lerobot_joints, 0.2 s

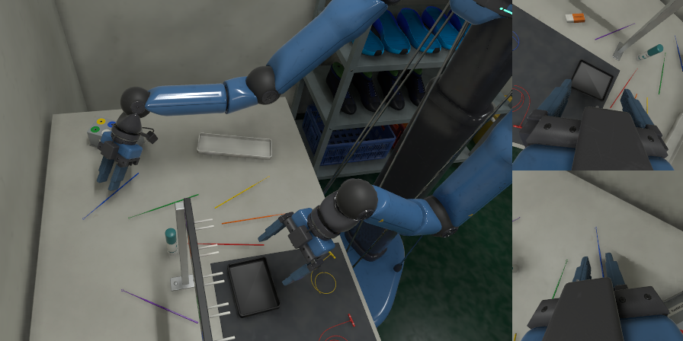R joints 18 36 58 24 -67 -44, 738 -337 65, 54 22 -81, 37 -93 0, 30. L joints -16 3 125 0 -93 16, 519 86 150, 55 -16 -82, -5 -99 17, 94. Torso joints 665. Base. Camera 838 332 929, -41 -47 -78, -83 55 11
{"right_j1.pos": 17.6, "right_j2.pos": 36.3, "right_j3.pos": 58.2, "right_j4.pos": 23.9, "right_j5.pos": -67.3, "right_j6.pos": -43.5, "right_grip.pos": 32, "left_j1.pos": -16.3, "left_j2.pos": 2.9, "left_j3.pos": 124.6, "left_j4.pos": 0.2, "left_j5.pos": -92.5, "left_j6.pos": 16.4, "left_grip.pos": 100, "t1.pos": 665.0, "forward.pos": 0.0, "left.pos": 0.0, "turn_left.pos": 0.0}

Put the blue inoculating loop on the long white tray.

{"right_j1.pos": 17.7, "right_j2.pos": 36.4, "right_j3.pos": 56.3, "right_j4.pos": 24.3, "right_j5.pos": -65.7, "right_j6.pos": -44.5, "right_grip.pos": 21, "left_j1.pos": -16.3, "left_j2.pos": 2.9, "left_j3.pos": 124.6, "left_j4.pos": 0.2, "left_j5.pos": -92.4, "left_j6.pos": 16.5, "left_grip.pos": 100, "t1.pos": 665.0, "forward.pos": 0.0, "left.pos": 0.0, "turn_left.pos": 0.0}
